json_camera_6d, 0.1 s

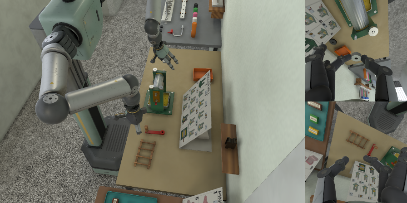R -77 125 1119, 5 62 78, -32 -73 60, 36, tips 0 -28 145, 23 102 129, 0 26 147, -23 102 129. L 72 -255 1421, 26 37 89, -78 -47 41, 22, tips 0 21 144, 23 -79 145, 0 -19 146, -23 -78 145. Base. Camera 1277, -5 -62 -78
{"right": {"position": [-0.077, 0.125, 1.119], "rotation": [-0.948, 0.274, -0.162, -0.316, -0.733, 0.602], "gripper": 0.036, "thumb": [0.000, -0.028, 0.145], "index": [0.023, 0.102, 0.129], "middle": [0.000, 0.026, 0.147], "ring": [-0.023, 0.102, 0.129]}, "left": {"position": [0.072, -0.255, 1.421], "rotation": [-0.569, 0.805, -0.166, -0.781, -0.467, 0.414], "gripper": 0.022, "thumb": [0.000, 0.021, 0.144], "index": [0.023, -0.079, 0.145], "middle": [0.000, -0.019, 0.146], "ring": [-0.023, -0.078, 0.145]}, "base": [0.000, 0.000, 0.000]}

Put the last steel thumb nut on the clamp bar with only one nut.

{"right": {"position": [-0.077, 0.125, 1.119], "rotation": [-0.948, 0.274, -0.162, -0.315, -0.733, 0.603], "gripper": 0.036, "thumb": [0.000, -0.028, 0.144], "index": [0.023, 0.102, 0.129], "middle": [0.000, 0.026, 0.146], "ring": [-0.023, 0.102, 0.130]}, "left": {"position": [0.079, -0.243, 1.424], "rotation": [-0.581, 0.798, -0.160, -0.772, -0.477, 0.420], "gripper": 0.007, "thumb": [0.000, 0.009, 0.140], "index": [0.023, -0.078, 0.145], "middle": [0.000, -0.001, 0.139], "ring": [-0.023, -0.078, 0.145]}, "base": [0.000, 0.000, 0.000]}
